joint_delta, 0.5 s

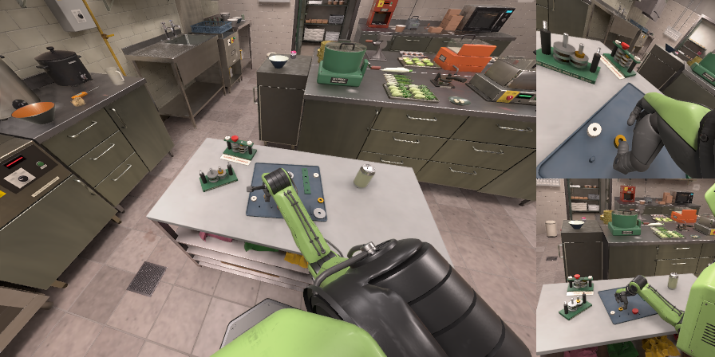R joints 10 13 112 -87 27, 519 -244 31, 3 6 -100, 91 -41 0, 19, tips 17 23 106, 17 71 107, 6 44 74, -10 40 66. Torso joints 578. Head -28 49. Camera 119 -38 634, 58 -31 -75, -48 -88 0

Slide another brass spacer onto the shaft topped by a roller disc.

R488503498514507499t500501500i500500500m500500500r500500499
